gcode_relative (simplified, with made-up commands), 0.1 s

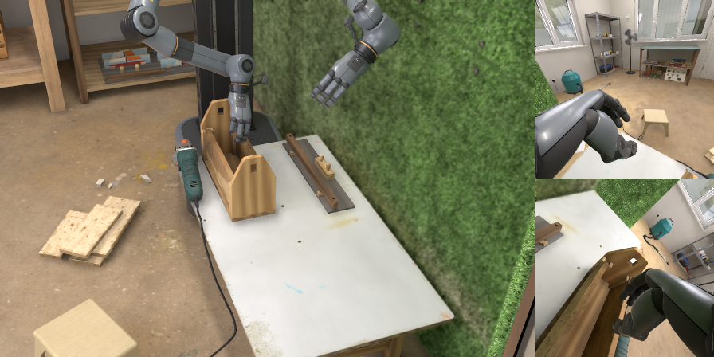R 389 -47 525, -12 -18 -98, 99 -8 -11, 36, tips 17 21 124, 26 73 125, 6 73 125, -13 41 67. L 741 102 853, -29 -48 -83, -80 60 -7, 36, tips 17 -20 124, 26 -73 125, 6 -73 125, -15 -74 121. Base. Camera 2218 -427 1711, -78 20 -59, 24 97 1

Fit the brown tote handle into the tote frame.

T1 G91 G1 X-0.4 Y6.5 Z0.0 A0.1 B-0.2 C3.9 S35.7
T2 G91 G1 X0.0 Y0.0 Z0.0 A0.0 B0.0 C0.0 S36.7
